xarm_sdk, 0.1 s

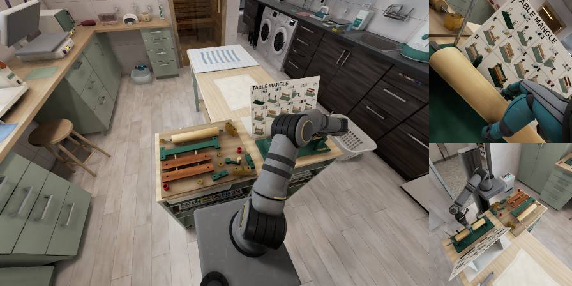R 405 -404 84, 0 0 -100, 100 -1 0, 59, tips 12 3 105, 18 75 105, 3 75 105. Base. Head -13 52. Camera 13 141 684, 60 -14 -79, -23 -97 0
arm.set_servo_cartesian([405.1, -403.7, 83.9, 179.9, 0.0, 89.2])
arm.set_gripper_position(625)
arm.move_thumb(12.3, 3.2, 104.6)
arm.move_index(17.7, 75.2, 105.4)
arm.move_middle(3.4, 74.8, 105.3)
base.move(0.0, 0.0, 0.0)
head.move(-13.1, 51.9)

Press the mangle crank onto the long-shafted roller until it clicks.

arm.set_servo_cartesian([409.4, -389.2, 117.9, 179.9, 0.0, 89.2])
arm.set_gripper_position(619)
arm.move_index(17.6, 75.3, 105.4)
arm.move_middle(3.4, 74.4, 105.3)
base.move(-0.1, 0.1, 0.0)
head.move(-13.2, 51.9)
